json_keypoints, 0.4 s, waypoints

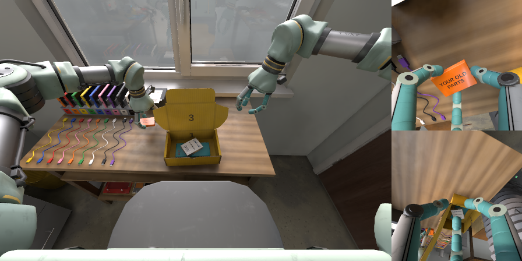R 524 -190 187, -1 24 -97, -99 16 5, 34, tips 0 -25 147, 22 12 146, -21 13 147. L 571 223 64, 0 0 -100, 16 -99 0, 54, tips 0 36 146, 31 -17 146, -31 -17 146. Base. Head 0 49. Camera 104 0 536, 65 0 -76, 0 -100 0
{"right": {"points": [525.1, -219.6, 303.2, 550.6, -194.6, 185.5, 497.6, -186.3, 188.0], "thumb": [0.0, -24.9, 146.8], "index": [21.6, 12.3, 146.4], "middle": [-21.4, 12.5, 146.8]}, "left": {"points": [570.7, 222.4, 184.0, 576.5, 185.9, 64.0, 564.5, 259.2, 64.0], "thumb": [0.0, 35.5, 145.8], "index": [30.5, -17.2, 145.8], "middle": [-30.5, -16.9, 145.8]}, "base": [0.0, 0.0, 0.000], "head": [0.000, 0.854]}

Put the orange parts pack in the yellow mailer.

{"right": {"points": [525.0, -219.6, 303.2, 551.0, -194.7, 185.5, 497.1, -186.2, 188.1], "thumb": [0.0, -25.3, 146.5], "index": [21.4, 12.7, 146.3], "middle": [-21.5, 12.5, 146.5]}, "left": {"points": [531.2, 243.9, 194.5, 550.1, 203.3, 79.3, 522.9, 255.4, 71.7], "thumb": [0.0, 28.5, 144.0], "index": [20.1, -11.6, 143.0], "middle": [-19.5, -11.4, 142.9]}}
